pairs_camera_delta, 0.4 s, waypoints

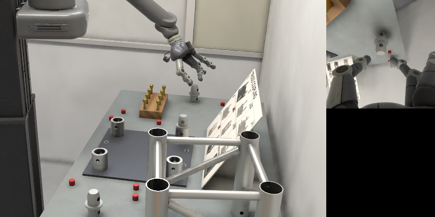R 137 -132 1944, 45 89 -2, 62 -30 73, 53, tips 0 -39 176, 30 125 157, 0 37 179, -30 125 157. Base. Camera 775, 4 -91 -41

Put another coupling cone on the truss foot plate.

position x=-1 y=+27 z=+13 rotation rx=+0.0 ry=-0.5 rz=-0.2 grip=+1 thumb thumb_x=+0 thumb_y=+0 thumb_z=+0 index index_x=+0 index_y=+0 index_z=+0 middle middle_x=+0 middle_y=+0 middle_z=+0 ring ring_x=+0 ring_y=+0 ring_z=+0 | base forward=+0 left=+0 turn_left=+0.0
